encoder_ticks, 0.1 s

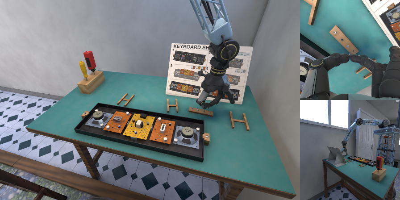R joints 17 84 -22 71 44 32 -22, 706 -379 58, 1 -1 -100, 80 -60 1, 2, tips 0 -14 158, 30 116 164, 0 11 160, -30 116 164. Torso joints 909. Base. Camera 87 -413 523, 69 41 -60, 48 -88 -4
2240,3009,1799,2860,2551,2410,1802,2,0,-14,158,30,116,164,0,11,160,-30,116,164,909,0,0,2048

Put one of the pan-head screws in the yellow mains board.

2223,2948,1824,2971,2559,2364,1758,0,0,-13,157,30,115,164,0,10,159,-30,116,163,909,0,0,2048
